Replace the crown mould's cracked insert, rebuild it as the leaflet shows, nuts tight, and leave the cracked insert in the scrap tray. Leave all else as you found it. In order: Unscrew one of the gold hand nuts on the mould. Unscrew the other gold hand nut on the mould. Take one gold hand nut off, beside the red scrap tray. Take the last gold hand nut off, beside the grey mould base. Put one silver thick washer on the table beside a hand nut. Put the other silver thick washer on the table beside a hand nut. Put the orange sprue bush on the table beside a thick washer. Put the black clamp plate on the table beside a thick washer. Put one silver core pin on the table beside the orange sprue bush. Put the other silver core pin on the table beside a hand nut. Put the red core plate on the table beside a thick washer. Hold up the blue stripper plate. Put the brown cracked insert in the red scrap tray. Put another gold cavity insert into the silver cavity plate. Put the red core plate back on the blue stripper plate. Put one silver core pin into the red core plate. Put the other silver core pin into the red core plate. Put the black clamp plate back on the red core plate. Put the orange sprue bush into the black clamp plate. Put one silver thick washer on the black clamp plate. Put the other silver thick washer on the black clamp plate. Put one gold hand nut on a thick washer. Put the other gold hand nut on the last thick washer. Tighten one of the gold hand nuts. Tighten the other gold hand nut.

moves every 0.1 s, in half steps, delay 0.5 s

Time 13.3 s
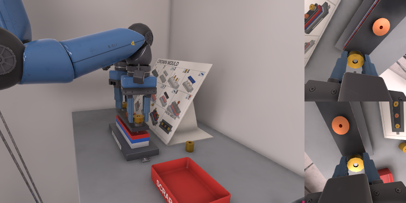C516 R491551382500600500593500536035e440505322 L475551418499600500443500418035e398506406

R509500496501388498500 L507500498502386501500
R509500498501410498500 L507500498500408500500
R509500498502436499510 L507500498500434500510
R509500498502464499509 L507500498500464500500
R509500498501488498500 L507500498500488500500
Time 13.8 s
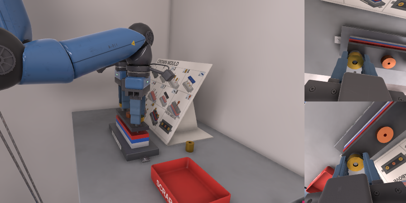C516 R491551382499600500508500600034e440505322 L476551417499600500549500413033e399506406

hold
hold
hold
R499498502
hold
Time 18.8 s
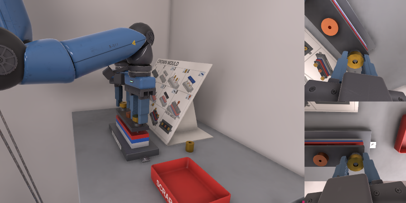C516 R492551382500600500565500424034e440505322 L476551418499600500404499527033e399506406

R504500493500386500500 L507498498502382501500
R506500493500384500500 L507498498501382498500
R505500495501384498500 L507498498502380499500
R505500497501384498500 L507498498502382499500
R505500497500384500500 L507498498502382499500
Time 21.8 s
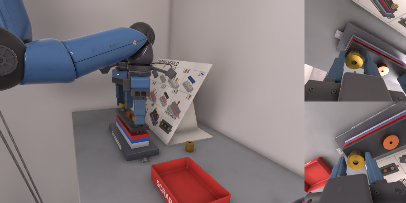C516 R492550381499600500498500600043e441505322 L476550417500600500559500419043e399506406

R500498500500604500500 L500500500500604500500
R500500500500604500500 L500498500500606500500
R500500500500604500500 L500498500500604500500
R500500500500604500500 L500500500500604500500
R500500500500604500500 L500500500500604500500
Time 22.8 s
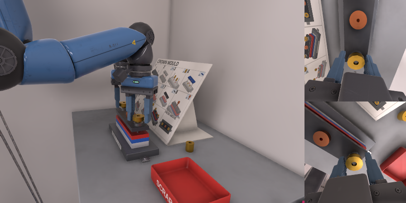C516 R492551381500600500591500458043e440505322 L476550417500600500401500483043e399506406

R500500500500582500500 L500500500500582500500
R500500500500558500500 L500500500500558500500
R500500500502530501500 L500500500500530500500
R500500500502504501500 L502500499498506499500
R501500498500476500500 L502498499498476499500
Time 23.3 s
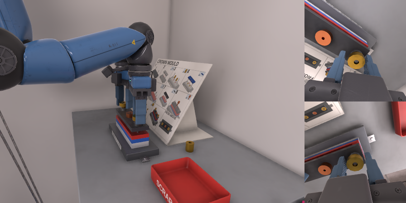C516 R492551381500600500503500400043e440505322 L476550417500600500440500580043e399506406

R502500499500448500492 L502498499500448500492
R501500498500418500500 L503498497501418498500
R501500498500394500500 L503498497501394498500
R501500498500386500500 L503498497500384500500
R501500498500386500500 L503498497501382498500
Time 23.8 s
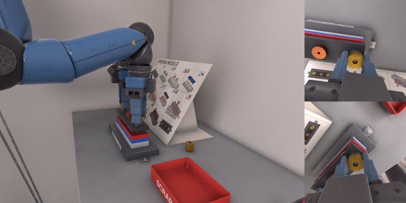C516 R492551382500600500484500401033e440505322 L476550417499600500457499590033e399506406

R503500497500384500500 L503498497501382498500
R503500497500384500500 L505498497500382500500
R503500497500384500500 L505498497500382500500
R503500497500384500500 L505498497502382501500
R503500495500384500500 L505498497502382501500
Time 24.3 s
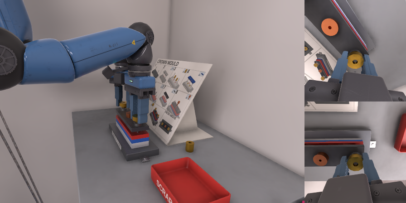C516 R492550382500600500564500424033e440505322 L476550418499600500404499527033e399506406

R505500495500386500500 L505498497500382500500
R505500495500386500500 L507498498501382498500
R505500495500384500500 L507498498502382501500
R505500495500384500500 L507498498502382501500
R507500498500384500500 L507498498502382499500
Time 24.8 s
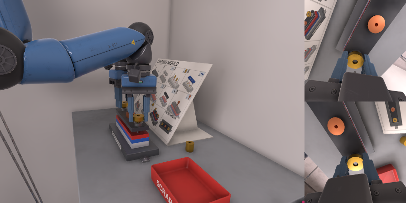C516 R492550382500600500597500525033e440505322 L476550417499600500434499425033e399506406

R507500498500384500500 L506498500502380499500
R507500498500390500500 L506498500502386499500
R507500498500410500500 L506498500502406501500
R507500498500434500510 L506498500502432501510
R506500500500464500500 L506498500502462501500
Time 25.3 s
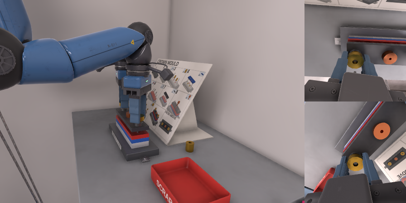C516 R491550382500600500520500598033e440505322 L476550417499600500538500408033e399506406

hold
hold
R504500499
hold
L498500499500498500500
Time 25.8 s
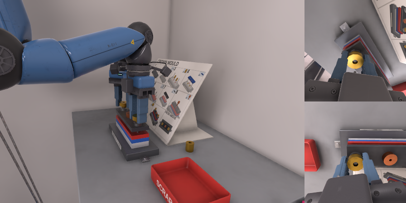C516 R491550381500600500439500579033e440505322 L476550417500600500595500468033e399506406

hold
hold
hold
hold
hold
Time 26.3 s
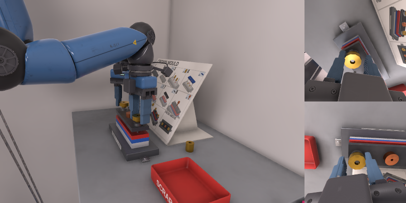C516 R493550381500600500439500579043e440505322 L477550417499600500595501470043e399506406

R500500500500522500500 L500500500500522500500
R498500499500548500500 L500500500500550500500
R498498499500574500500 L498500499500574500500
R500498500500594500500 L498498499500594500500
R500500500500602500500 L500498500500602500500
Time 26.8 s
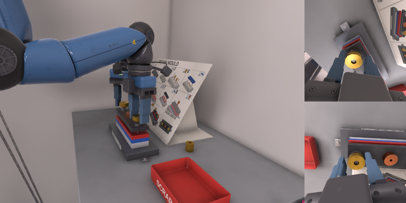C516 R492550381500600500439500579043e440505322 L476550417500600500595500470043e399506406

R500500500500604500500 L500500500500604500500
R500500500500604500500 L500500500500604500500
R500500500500604500500 L500500500500604500500
R500500500500604500500 L500500500500604500500
R500498500500604500500 L500498500500604500500
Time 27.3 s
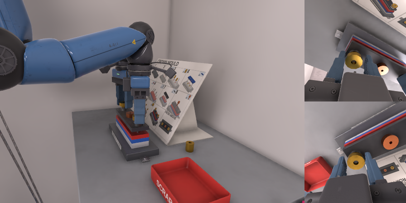C516 R492550381500600500508500600043e440505322 L476550417500600500550500413043e399506406

R498498499500604500500 L500498500500606500500
R498500499499604502500 L500500500500606500500
R500500500499604502500 L500500500500604500500
R502500501500604500500 L500500500499604502500
R500500500500604500500 L500500500500604500500
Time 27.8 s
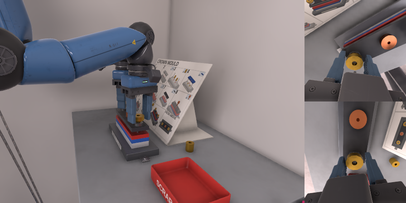C516 R492550381500600500589500546043e440505322 L476550417500600500453500412043e399506406

R498500499500604500500 L500500500500604500500
R498498499500604500500 L498498499500604500500
R500498500500604500500 L498498499500604500500
R500500500500604500500 L500500500500604500500
R500500500499600502483 L500500500500600500483
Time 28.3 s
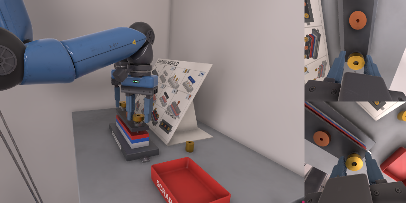C516 R492550381500600500591500458043e440505322 L477550417499600500401499483043e399506406

R500500500499580502500 L500500500500582500500
R500498500500558500500 L500500500500558500500
R500500500500530500500 L500500500500530500500
R500500500500504500500 L501498496498504499500
R500500500500476500500 L501498496498476499500
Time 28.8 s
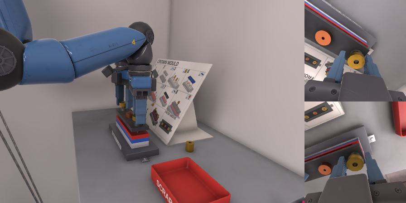C516 R492550381500600500514500401043e440505322 L476550417500600500433500574043e399506406

R500500500500448500500 L501498496500448500492
R501500498500418500500 L501498496500418500500
R501500498500396500500 L501498496501394498500
R501500498500386500500 L501498496501384498500
R501500498502384501500 L503498497500382500500
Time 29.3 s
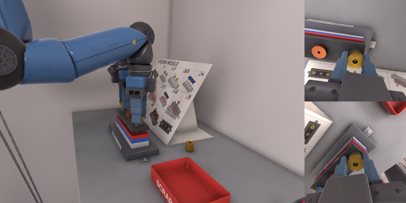C516 R492550382499600500481500402034e440505322 L476550418499600501460499592033e399506406

R501500496502384501500 L503498495500382500500
R501500496502386501500 L503498495501382498500
R503500497502384501500 L503498495501382498500
R503500497502384501500 L505498495500382500500
R503500495500384500500 L505498495500382500500
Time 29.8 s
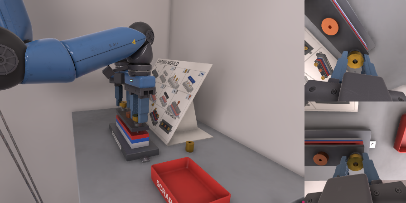C516 R492550382500600500565500424033e440505322 L476550418499600500404499527033e399506406

R503500495500384500500 L507498496501382498500
R505500495500386500500 L507498496502382501500
R505500495500386500500 L507498498502382501500
R507500496500384500500 L509498498501382498500
R507500496500384500500 L509498498502380499500
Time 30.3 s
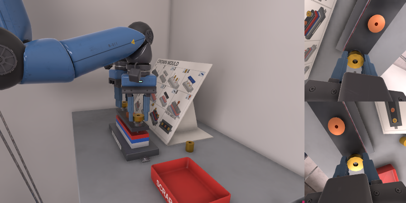C516 R492550382500600500597500526033e440505322 L475550418499600500434499425033e399506406

R507500498500384500500 L509498498502380499500
R507500498500390500500 L508498500502386499500
R507500498500410500500 L508498500502408499500
R507500498500434500510 L508498500502432499510
R506500500500464500500 L506498502502462501500
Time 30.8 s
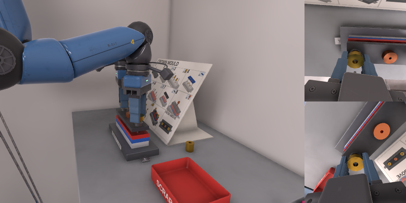C516 R491550382500600500519500598033e440505322 L475550417499600500538500408033e399506406

L506498502502486501500
hold
hold
hold
R500498500500500500500
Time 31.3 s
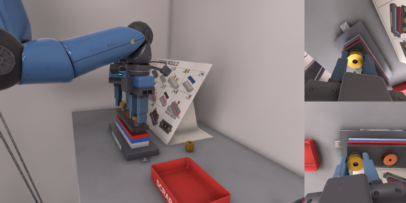C516 R491550381500600500438500579033e440505322 L476550417499600499595500468033e399506406

R498498499
hold
hold
hold
hold
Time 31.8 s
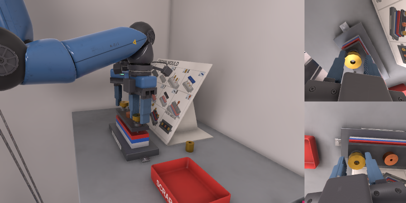C516 R493550381500600500438500579043e440505322 L477550417499600500595501469043e399506406

R500500500500522500500 L500500500500522500500
R500500500500548500500 L500500500500548500500
R500500500500574500500 L500500500500574500500
R500498500500594500500 L500500500500594500500
R500498500500602500500 L500500500498602499500
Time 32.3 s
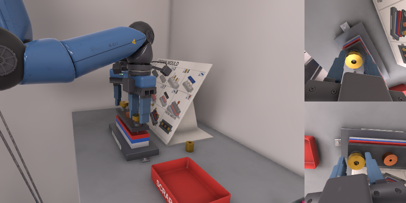C516 R492550381500600500438500579043e440505322 L476550417499600500595501470043e399506406

R500500500500604500500 L498498499498604499500
R500500500500606500500 L500498500500604500500
R498500499500604500500 L500500500500604500500
R498500499500604500500 L500500500500604500500
R500498500500604500500 L498500499500604500500
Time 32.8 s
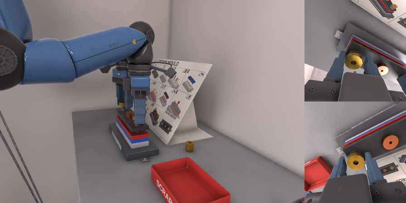C516 R492550381500600500507500600043e440505322 L476550417500600500550500413043e399506406

R500498500500604500500 L500500500500604500500
R500500500499604502500 L500498500500604500500
R500500500499604502500 L500498500500604500500
R500500500500604500500 L500500500500604500500
R500500500500604500500 L500500500500604500500
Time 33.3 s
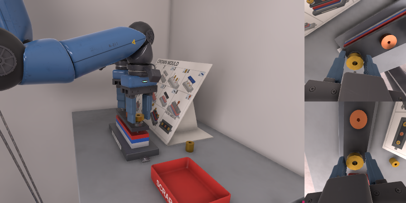C516 R492550381500600500584500555043e440505322 L476550417500600500462500407043e399506406

R498500499500604500500 L500500500500604500500
R500498500500604500500 L500500500500604500500
R500498500500604500500 L500498500500604500500
R500500500499606502500 L498498499500604500500
R500500500499602502483 L500500500500600500483
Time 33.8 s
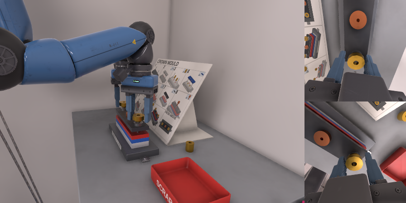C516 R492550381500600500591500459043e440505322 L476550417500600500401500483043e399506406

R500500500500582500500 L500500500500582500500
R500500500500558500500 L500500500500558500500
R498498499500530500500 L498500499500530500500
R500498500500504500500 L501500496498504499500
R500498500500474500500 L501500496498476499500
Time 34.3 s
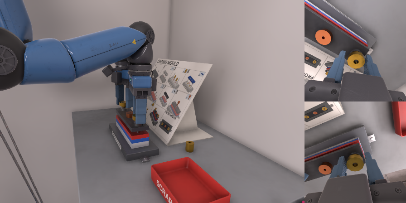C516 R492550381499600500513500401043e440505322 L476550417500600500433499574043e399506406

R500498500500448500492 L501500496498448499492
R501498498500420500500 L501500496498418499500
R501498498500396500500 L501500496500394500500
R501498498500386500500 L501500496500384500500
R501498498500384500500 L502500494501382498500
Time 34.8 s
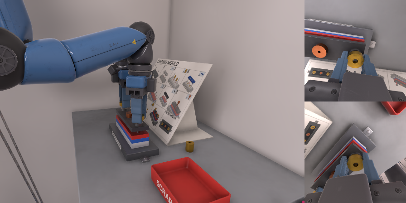C516 R492550382500600500485500401033e440505322 L476550418500600501456499590033e399506406

R501498496500384500500 L503500495501382498500
R501498496502384501500 L503500495500382500500
R501498496502384501500 L503500495501382498500
R503498495500384500500 L505500495501382498500
R503498495500384500500 L505500495500380500500
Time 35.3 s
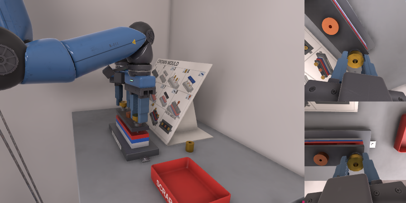C516 R492550382500600500573500432033e441505322 L476550418499600500401499516033e399506406

R503498495500386500500 L507500496500380500500
R505498495500386500500 L507500496502382501500
R505498495500384500500 L509500496502382501500
R507498496500384500500 L509500498502382499500
R507498496500384500500 L509500498502382499500
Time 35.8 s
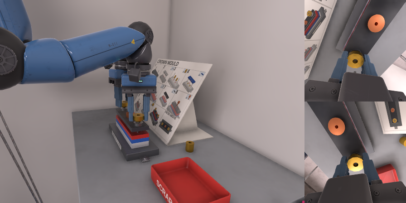C516 R491550382500600500597500526033e440505322 L475550418499600500434499425033e399506406

R507498496500384500500 L508500500502382499500
R509498498500390500500 L508500500502386499500
R509498498500410500500 L508500500502406499500
R509498498500436500510 L508500502502432501510
R508498500500466500500 L508500502502462501500
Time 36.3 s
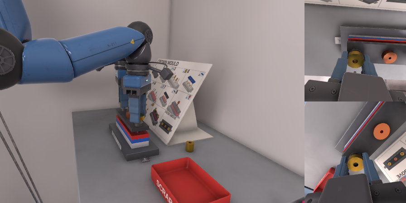C516 R491550382500600500519500598033e440505322 L475550417499600500539500408033e399506406

R508498500500488500500
L504500501502496501500
L500500500500498500500
hold
R498500499
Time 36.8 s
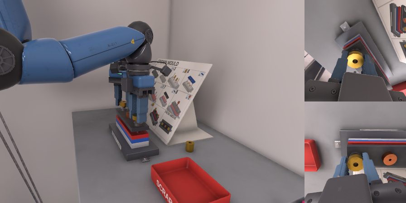C516 R491550381499600500439500579033e440505322 L476550417500600500595500468041e399506406

hold
hold
hold
hold
hold
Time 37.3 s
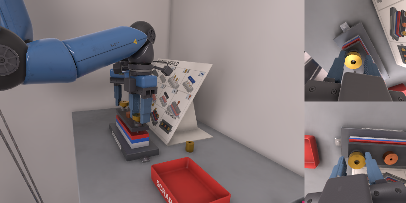C516 R493550381499600500438500579043e441505322 L477550417500600500595500470043e399506406

hold
R500500500500522500500 L500500500500524500500
R498500499500550500500 L500500500500550500500
R498498499500578500500 L500498500500578500500
R500498500500598500500 L500498500500598500500
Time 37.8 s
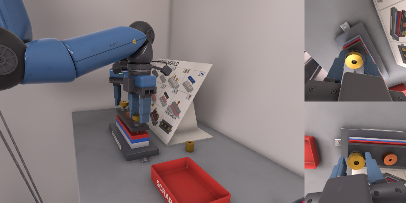C516 R492550381500600500438500579043e441505322 L476550417500600500595500470043e399506406

R500500500500606500500 L500500500500606500500
R500500500500608500500 L500500500500610500500
R500500500500608500500 L500500500500610500500
R500500500498608499500 L500500500500610500500
R500500500498608499500 L498500499500610500500
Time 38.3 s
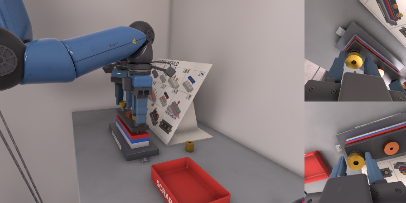C516 R492550381499600500480500598043e440505322 L476550417500600500572500430043e399506406

R500498500500608500500 L498498499500608500500
R500498500500608500500 L500498500500608500500
R500500500500608500500 L501500498500610500500
R500500500500608500500 L501500498500610500500
R498500499500608500500 L500500500500608500500
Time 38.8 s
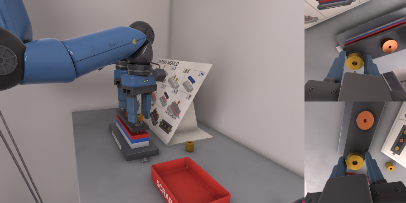C516 R492550381500600500581500559043e440505322 L476550417500600500465500406043e399506406

R498500499500608500500 L500500500500608500500
R500500500500608500500 L500498500500610500500
R500498500500608500500 L500498500500610500500
R500498500500604500483 L500500500500604500483
R500500500500584500500 L500500500500586500500
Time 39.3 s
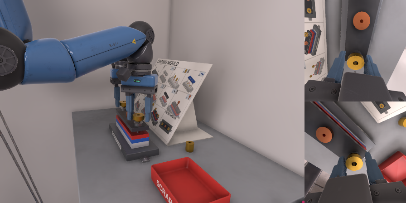C516 R492550381500600500591500459043e440505322 L476550417500600500401500484043e399506406

R500500500500560500500 L500500500500562500500
R501500498500532500500 L500500500500532500500
R501500498500506500500 L502498499500504500500
R501500498500478500500 L503498497500476500500
R501498498500450500500 L503498497501450498500
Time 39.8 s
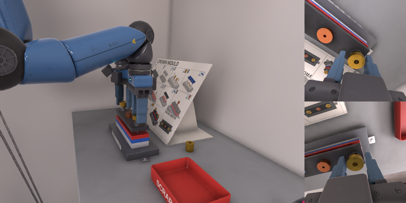C516 R492550381500600500524500403042e440505322 L476550417500600500427500569043e399506406

R501498498500422500500 L503498497501422498500
R501498498500402500500 L503498497500400500500
R501498498500394500500 L503498497500390500500
R501498496500394500500 L505498497501388498500
R501498496500394500500 L505498497501390498500
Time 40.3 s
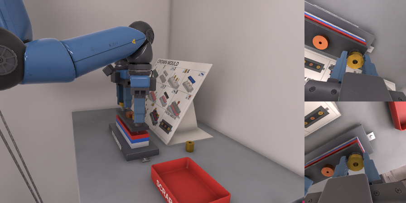C516 R492550382500600500517500401035e440505322 L476550417499600500433499574035e399506406

R503498497500392500500 L505498497500390500500
R503498495500392500500 L505498497502388501500
R503498495500392500500 L505498497502388499500
R503498495500392500500 L505498497501388498500
R505498495500392500500 L505498497501388498500
